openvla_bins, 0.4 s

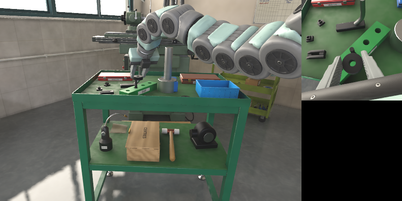R -56 -115 882, -24 47 85, 94 -10 32, 42. Base. Camera 316, 2 -93 -35

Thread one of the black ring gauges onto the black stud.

123 122 145 128 128 128 75 128 128 128
